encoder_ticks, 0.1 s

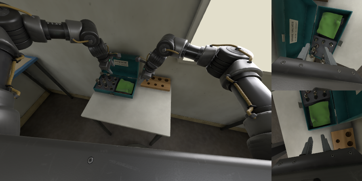R joints 84 11 -89 81 -67 -1 76, 568 12 182, 5 38 -92, 99 -13 0, 28. L joints 104 29 -116 96 -58 -5 58, 624 217 218, 32 -7 -94, -94 12 -33, 48. Torso joints 828. Base. Head 5 55. Camera 122 6 693, 57 5 -82, 9 -100 0
3003,2176,1034,2971,1288,2039,2912,28,3229,2381,731,3137,1384,1986,2711,48,828,0,0,2048,2104,2673

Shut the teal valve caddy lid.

3003,2176,1034,2971,1288,2039,2912,28,3246,2358,736,3086,1364,2028,2690,41,828,0,0,2048,2105,2673
